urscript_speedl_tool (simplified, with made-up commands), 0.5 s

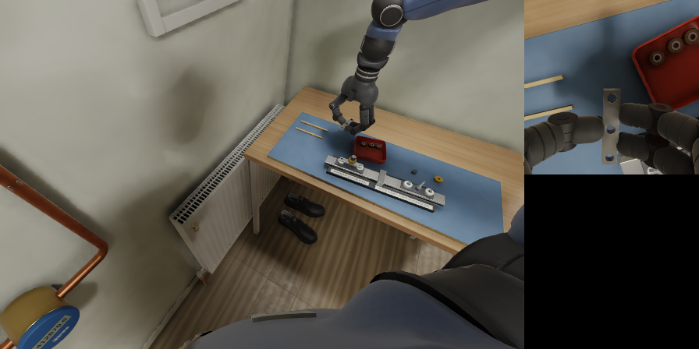R 290 502 610, 0 100 1, 66 1 -75, 10, tips 0 -17 158, 15 14 160, -15 15 160. Base. Camera 607, 1 78 62, 100 -1 0

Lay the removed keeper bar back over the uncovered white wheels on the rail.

speedl(in_tool([0.005, 0.230, -0.006, 0.00, 0.00, 0.96]), a=5)
rq_move(255)
set_thumb([0.000, 0.000, 0.000])
set_index([0.000, 0.000, 0.000])
set_middle([0.000, 0.000, -0.002])
set_base([0.000, 0.000, 0.000])
